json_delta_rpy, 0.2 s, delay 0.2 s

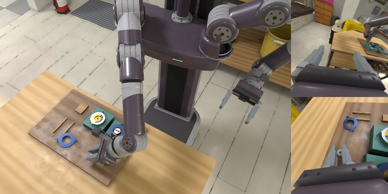R 583 -68 45, 24 -71 -67, -95 -32 1, 19. L 227 341 119, 96 -17 -24, -14 -98 13, 94. Base. Camera 827 285 876, -54 -28 -79, -45 89 -1

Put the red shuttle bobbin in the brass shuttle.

{"right": {"position": {"x": -35.6, "y": -17.4, "z": 18.5}, "rotation": {"roll": 0.0, "pitch": -0.1, "yaw": 7.7}, "grip": 0.11}}
